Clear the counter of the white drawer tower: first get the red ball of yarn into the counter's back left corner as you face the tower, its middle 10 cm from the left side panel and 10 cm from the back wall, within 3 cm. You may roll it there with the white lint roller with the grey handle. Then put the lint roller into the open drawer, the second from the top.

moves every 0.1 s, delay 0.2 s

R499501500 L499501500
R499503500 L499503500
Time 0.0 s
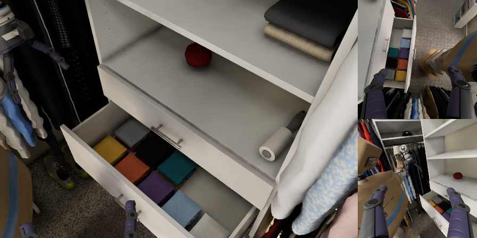C550 R466612297462507592590525535126t500426646i500574647e445612191 L417632392535590474446497416126t500575646i500426647e352602437

R499508500e501513499 L499508500e499507499
R499515500e501524498 L499515499e498513498
R499521499e502530498 L499521499e498519498
R499525499e501530498 L499525500e500523501
R499528499e501531498 L499527500e501526502
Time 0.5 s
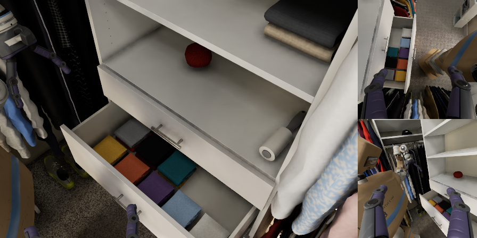C550 R466618297462507592590525535126t500426646i500574647e446620190 L417638392535590474446497416126t500575646i500426647e352608437

R499525500e501529499 L499526500e500524501
R499521500e501526499 L499521499e499520499
R499519500e501523500 L499519499e499518498
R499521499e501525500 L499521500e499520499
R499522500e501526499 L499522500e499521499
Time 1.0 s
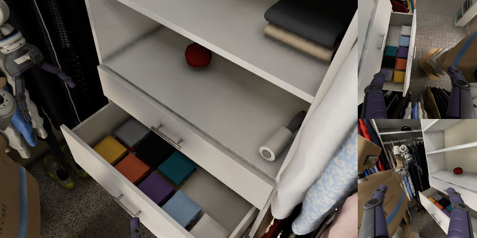C550 R466631297462507592590525535126t500426646i500574647e447636190 L417651392535590474446497416126t500575646i500426647e352620438

R499521500e502525500 L499521500e500520499
R498521500e502525500 L499521500e500520499
R498521500e502526500 L499521500e499521499
R499519499e502526500 L498520499e498519498
R499514499e502523501 L498515499e497515496
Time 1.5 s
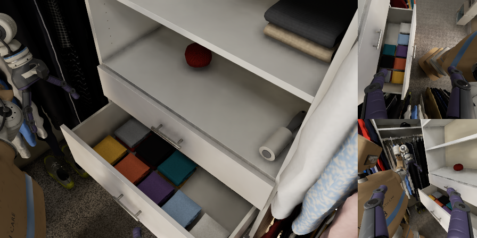C550 R466642297462507592590525535126t500426646i500574647e448650189 L417662392535590474446497416126t500575646i500426647e352632438

R499507500e502515501 L499507500e498507496
R498503500e501507500 L499503500
hold
hold
hold
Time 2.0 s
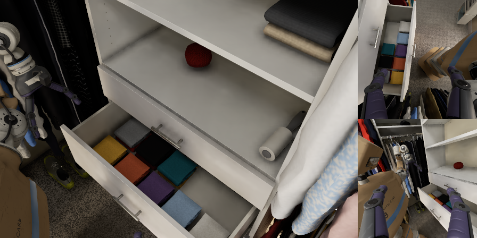C550 R465646297462507592590525535126t500426646i500574647e448657190 L417666392535590474446497416126t500575646i500426647e351636436

L511503506498497498500t500498500i500503500e498501499
L524505513496494495500t500495500i500505500e502504503
L534507519495491492500t500495500i500505500e505508507
L539508523494488490500t500493502i500510503e507513510
R499501500 L540508525493486489500t500499500i500501500e510518513
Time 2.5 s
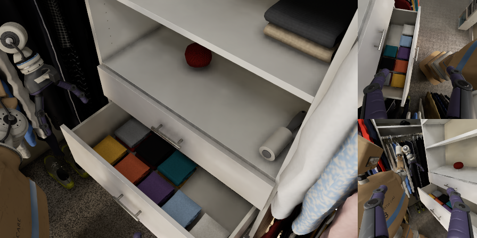C550 R465646297462507592590525535126t500426646i500574647e448657190 L426667397542586473452496412123t500570646i500431647e352638438

L537507525494486488500t500494501i500510502e516525517
L534506525495485488500t500502499i500497499e519528518
L532505524495485488500i500496499e513526513
L530505524496485488500i500494498
L529505524496485487500
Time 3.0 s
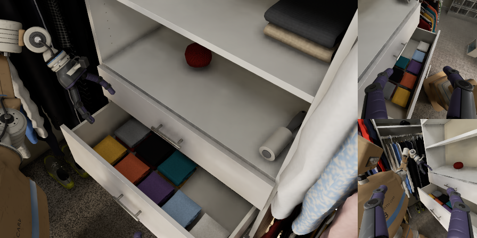C550 R466646297462507592590525535126t500426646i500574647e448657190 L447670411565572476475491404117t500568647i500434648e360650446

L528505525496484487500
L527505527497484488500
L527504529498484488500
L527504528498484488500
L528504528498483489500
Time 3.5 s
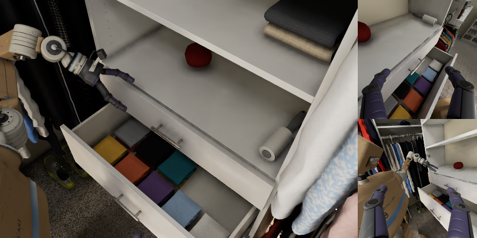C550 R465646297462507592590525535126t500426646i500574647e448657190 L464672425583555493500487401121t500569646i500432647e360657447

L529504529498483489500
L530504532499482490500
L530504534499482492500
L531503535499482493500
L531504537499481495500
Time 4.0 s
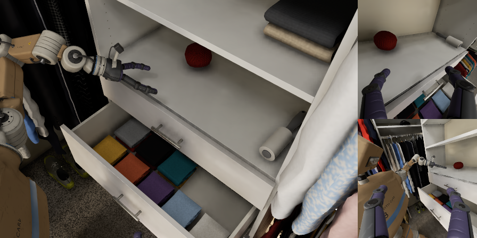C550 R465646297462507592590525535126t500426646i500574647e448657190 L480673442590541518528481406121t500569646i500432646e369659450

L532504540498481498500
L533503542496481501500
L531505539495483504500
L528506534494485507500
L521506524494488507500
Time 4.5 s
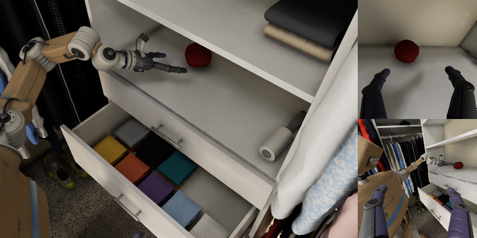C550 R466646297462507592590525535126t500426646i500574647e448657190 L497675465580542543556476421121t500569646i500432646e395664452

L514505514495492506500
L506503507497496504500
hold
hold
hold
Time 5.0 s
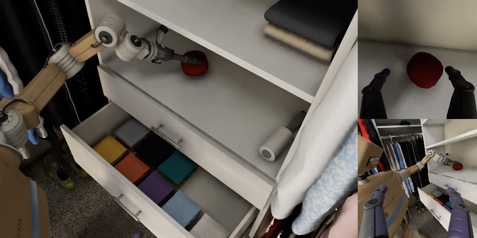C550 R465646297462507592590525535126t500426646i500574647e448657190 L504678473569553549567476430121t500569646i500432646e410665448

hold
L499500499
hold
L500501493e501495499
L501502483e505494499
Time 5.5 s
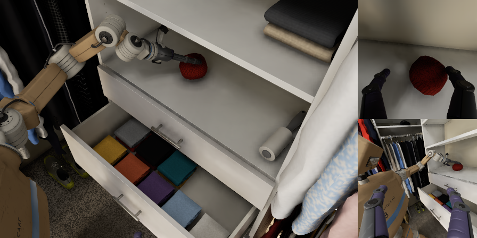C550 R465646297462507592590525535126t500426646i500574647e448657190 L504678472569553549567476430122t500570646i500432646e410665448

L508507484e509498497
L520517497e511503496
L524520508e511507497
L519517512
L511510508
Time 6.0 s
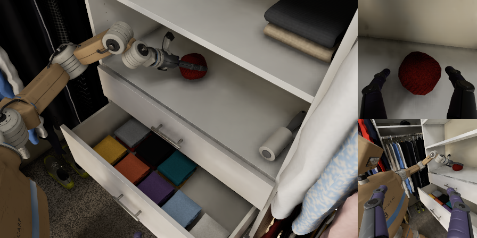C550 R466646297462507592590525535126t500426646i500574647e448657190 L512683469569553549568476431122t500569646i500432646e414665447

L504504504501500499500
hold
hold
hold
hold
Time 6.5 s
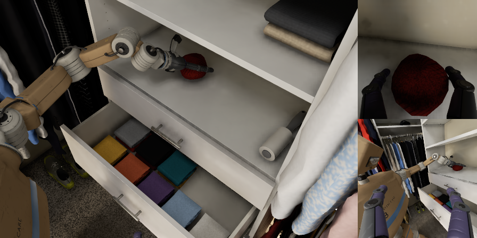C550 R465646297462507592590525535126t500426646i500574647e448657190 L515686472569552549568476430121t500569646i500432646e415666446

hold
L498500499
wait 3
Lt500494500i500505500
hold
Lt500495500i500505500
Lt500498500i500505500
Lt500498500i500505500
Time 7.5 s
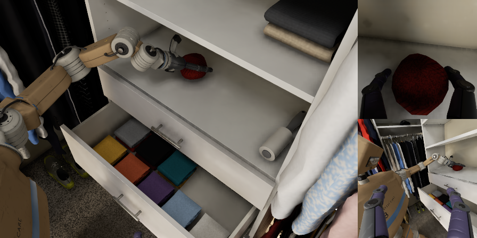C550 R465646297462507592590525535126t500426646i500574647e448657190 L515686472569552549568476430111t500564646i500437647e415666446

Lt500503500i500505500
Li500505500
Li500505500
Li500505500
Li500505500
Li500505500
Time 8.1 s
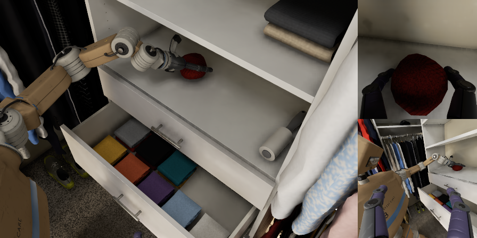C550 R465646297462507592590525535126t500426646i500574647e448657190 L515686472569552549568476430105t500566646i500445646e415666446

Li500505500
Li500505500
Lt500495500i500502500
Lt500490501i500508500
Lt500485502i500516500
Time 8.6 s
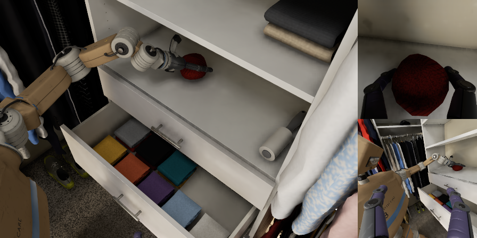C550 R465646297462507592590525535126t500426646i500574647e448657190 L515686472569552549568476430098t500566646i500451646e415666446

Lt500484502i500522499
Lt500486501i500523498
L497496503500499500500t500484500i500525497
L493489511500497500500
L487485523500494500500
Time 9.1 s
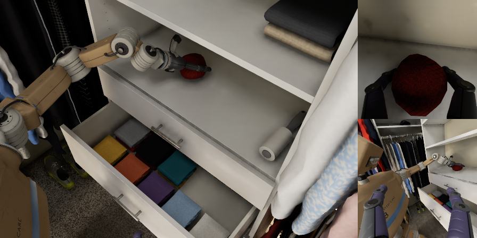C550 R466646297462507592590525535126t500426646i500574647e448657190 L514685472569552550568476431089t500558646i500453647e415666446

L480486536500491499500
L476491545500490499500
L475495548500490500500
L475498548501489500500
L475501548501489499500
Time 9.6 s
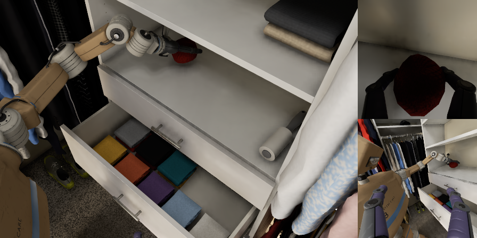C550 R465646297462507592590525535126t500426646i500574647e448657190 L504680492561552559578476442083t500556646i500456646e411663448

L476505545501490499500
L478508541501491500500
L482511533501493500500
L488513521501496500500t500484500i500524496
L494511510t500482500
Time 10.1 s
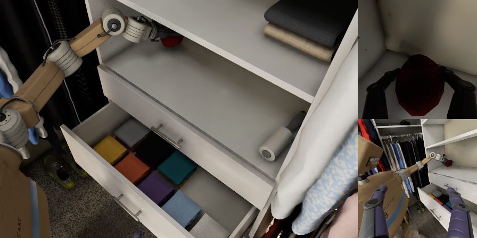C550 R465646297462507592590525535126t500426646i500574647e448657190 L492683516550552569586476456079t500555646i500459646e407664449

L497505503
hold
hold
hold
Lt500494500i500512499
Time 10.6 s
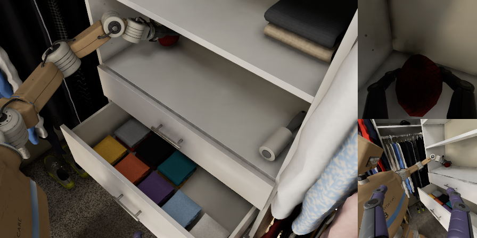C550 R465646297462507592590525535126t500426646i500574647e448657190 L491686519549551570587476457073t500550646i500461646e406665450

Lt500501500i500499500
Lt500503500i500497500
Lt500505500i500495500
Lt500511500i500485500
Lt500520500i500474500
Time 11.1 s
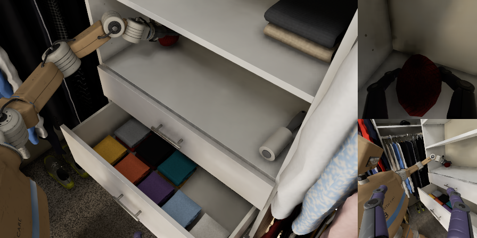C550 R465646297462507592590525535126t500426646i500574647e448657190 L491686519549551570587476457078t500553646i500458647e406665450

Lt500513500i500478500
Li500487499
hold
hold
Lt500499500
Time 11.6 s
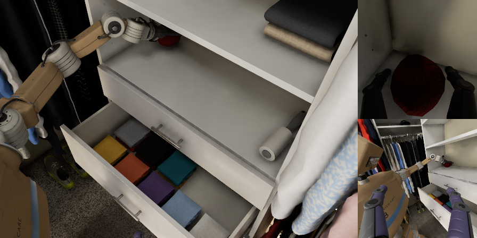C550 R465646297462507592590525535126t500426646i500574647e448657190 L491686519549551570587476457119t500569646i500433647e406665450

hold
L496497494
L491492486
L485487477
L483485468
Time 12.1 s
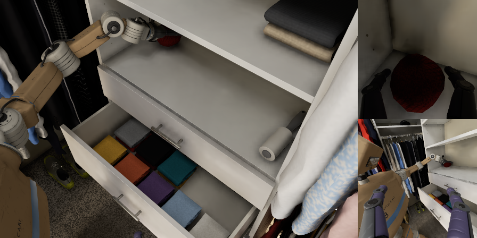C550 R466646297462507592590525535126t500426646i500574647e448657190 L489684516549551570587476457118t500568646i500433646e404664450

L485488466
L489494469
L494498479
L497500490
hold
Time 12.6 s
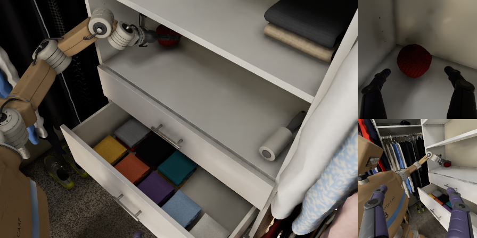C550 R465646297462507592590525535126t500426646i500574647e448657190 L483679501549551571587476457118t500568646i500433646e399663451

hold
L506501487501504501500t500494500i500507500
L513502473502508501500t500488500i500513500
L519502462504512502500i500512500
L522502456505515503500t500493500i500512500
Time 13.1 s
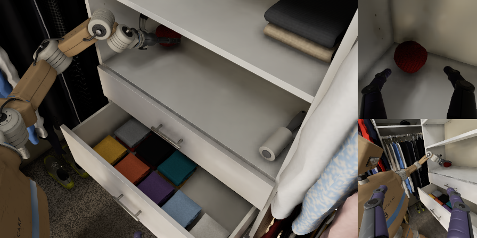C550 R465646297462507592590525535126t500426646i500574647e448657190 L486679495553550568584478451106t500562646i500439647e400663451

L523503453505517503500t500495500i500513500
L523503454506518502500t500496500i500512500
L523502455506519502500t500494499i500505500
L522501456506518502500t500492499i500505500
L521502456506518501500t500491500
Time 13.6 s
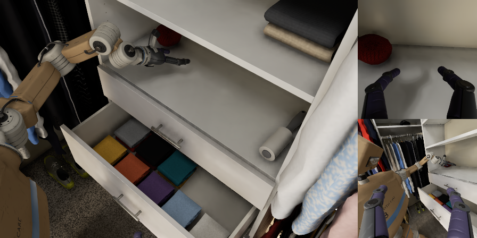C550 R465646297462507592590525535126t500426646i500574647e448657190 L500680471570547554566488426079t500552646i500456646e404665450

L521502456506518500500t500502500
L522501455506518500500t500499500i500510499e509501498
L523501453505518499500t500498500i500501500
L524500451505517498500t500495500
L524500453505516498500t500499500i500497500
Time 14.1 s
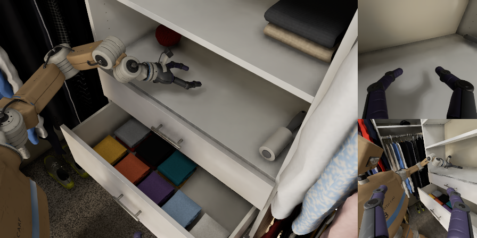C550 R465646297462507592590525535126t500426646i500574647e448657190 L513681446584542534538498407066t500546646i500463646e409666449

L524500452504514498500t500498500i500498500
L523500453502512497500t500498500
L524500451500510497500
L524500452499507497500
L524499452497503497500
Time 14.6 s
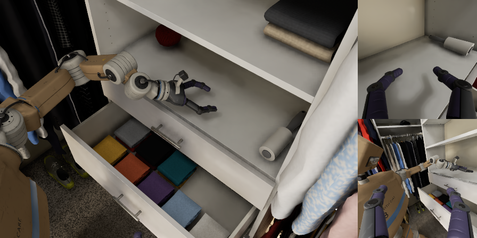C550 R465646297462507592590525535126t500426646i500574647e448657190 L527681419592537515515503401066t500542646i500460646e422670443

L524499452495500497500
L524500452492495496500
L524500454490491496500
L522499459489488496500
L519499466489486496500
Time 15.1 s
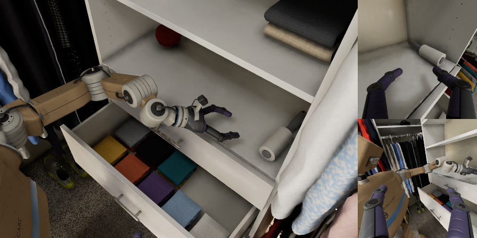C550 R466646297462507592590525535126t500426646i500574647e448657190 L541680393593534515519490402066t500542646i500460646e442672426

L515500472489485496500
L512500478489485497500
L511501482489485496500
L510501485490485496500
L509501489491485496500
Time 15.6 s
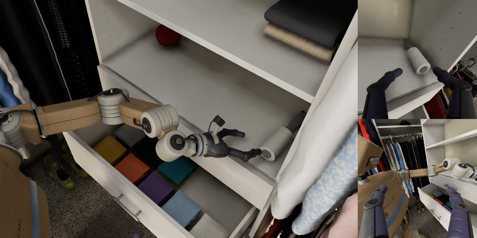C550 R465646297462507592590525535126t500426646i500574647e448657190 L550680379589533533543469415066t500542646i500460646e455673404

L508501493491485495500
L505501497492488495500
L503502499494491496500
L501501500497495498500
hold
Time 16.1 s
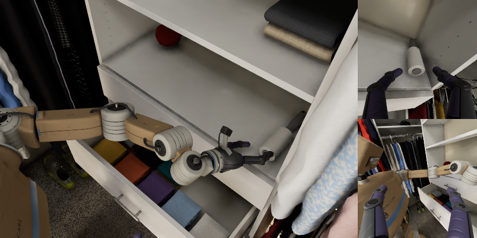C550 R465646297462507592590525535126t500426646i500574647e448657190 L555681376581533548558453434066t500542646i500460646e458670390

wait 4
L499501501
hold
hold
L498500501
hold
L500501502
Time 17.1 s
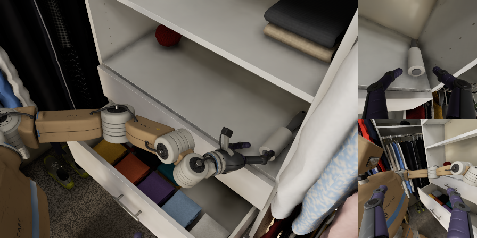C550 R466646297462507592590525535126t500426646i500574647e448657190 L555681376581533549559453435066t500542646i500460646e458670390

L506504507501499501500
L512507513502499502500
L520511517502500503500
L524512519502500503500
L521510517
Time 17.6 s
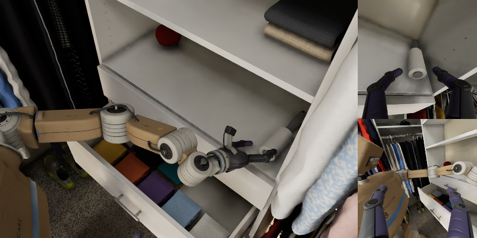C550 R465646297462507592590525535126t500426646i500574647e448657190 L559683380579534550561455434066t500542646i500460646e459667387

L517507513
L511506509
L506503505
hold
hold
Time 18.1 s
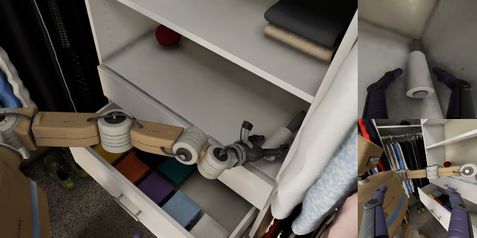C550 R466646297462507592590525535126t500426646i500574647e448657190 L569687387578535551562458434066t500542646i500460646e459665377

L498501501
hold
hold
hold
hold
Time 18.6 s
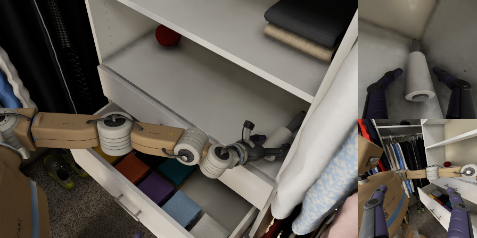C550 R466646297462507592590525535126t500426646i500574647e448657189 L570687388579535551562458434066t500542646i500460646e459665377

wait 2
L497500500t500495500i500505500
hold
Lt500495500i500505500
Lt500495500i500505500
Lt500495500i500505500
Lt500495500i500505500
Lt500495500i500505500
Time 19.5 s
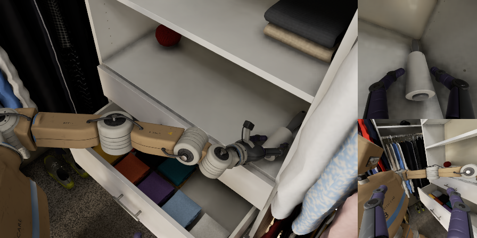C550 R466646297462507592590525535126t500426646i500574647e448657189 L570687388579535551562458434053t500535646i500466646e459665378

Lt500499500i500505500
Lt500496499i500506499
Lt500487497i500519495
Lt500477493i500531489
Lt500475492i500534487
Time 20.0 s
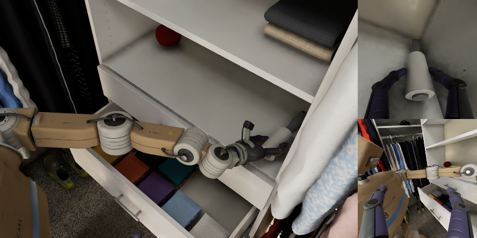C550 R466646297462507592590525535126t500426646i500574647e448657190 L570687388579535551562458434045t500531646i500470646e459665377

L497496500t500474491i500535486
L494487497500500499500
L490480494501502497500
L485482494501504495500
L481486492500506493500
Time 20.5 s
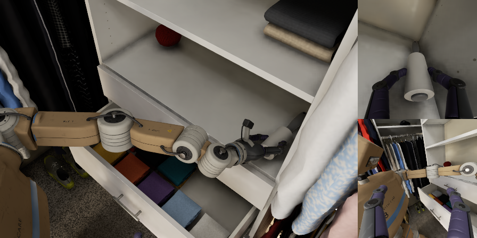C550 R466646297462507592590525535126t500426646i500574647e448657189 L568682386580533550560457433042t500529646i500471646e459664382

L477488490500507491500
L472489488500509490500
L467491485500512489500
L464494484500514489500
L462496483499515489500
